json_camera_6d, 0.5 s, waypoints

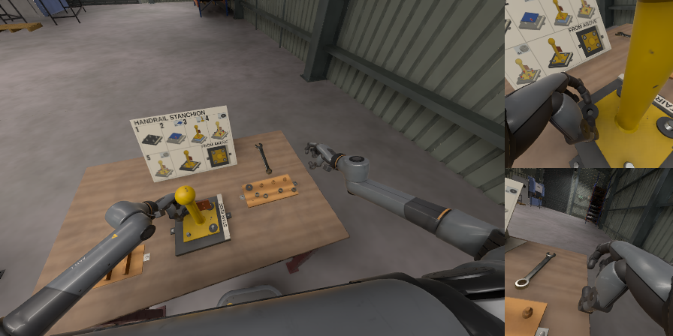R 251 -43 761, -42 30 86, -3 -95 31, 20, tips 17 21 107, 26 72 109, 6 44 75, -13 40 66. L -265 170 673, 43 60 67, 3 74 -68, 14, tips 17 -24 109, 26 -64 110, 6 -45 63, -14 -43 56. Base. Camera 1525, 0 -64 -77
{"right": {"position": [0.251, -0.043, 0.761], "rotation": [-0.908, -0.104, -0.406, -0.031, -0.950, 0.311], "gripper": 0.020, "thumb": [0.017, 0.021, 0.107], "index": [0.026, 0.072, 0.109], "middle": [0.006, 0.044, 0.075], "ring": [-0.013, 0.040, 0.066]}, "left": {"position": [-0.265, 0.170, 0.673], "rotation": [0.901, -0.313, -0.300, 0.031, 0.737, -0.675], "gripper": 0.014, "thumb": [0.017, -0.024, 0.109], "index": [0.026, -0.064, 0.110], "middle": [0.006, -0.045, 0.063], "ring": [-0.014, -0.043, 0.056]}, "base": [0.000, 0.000, 0.000]}

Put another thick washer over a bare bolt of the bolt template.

{"right": {"position": [0.251, -0.043, 0.761], "rotation": [-0.908, -0.104, -0.406, -0.031, -0.950, 0.311], "gripper": 0.020, "thumb": [0.017, 0.021, 0.107], "index": [0.026, 0.072, 0.109], "middle": [0.006, 0.044, 0.074], "ring": [-0.013, 0.040, 0.066]}, "left": {"position": [-0.265, 0.178, 0.681], "rotation": [0.901, -0.313, -0.300, 0.031, 0.737, -0.675], "gripper": 0.000, "thumb": [0.018, -0.029, 0.106], "index": [0.025, -0.056, 0.105], "middle": [0.006, -0.045, 0.063], "ring": [-0.014, -0.043, 0.056]}, "base": [0.000, 0.000, 0.000]}
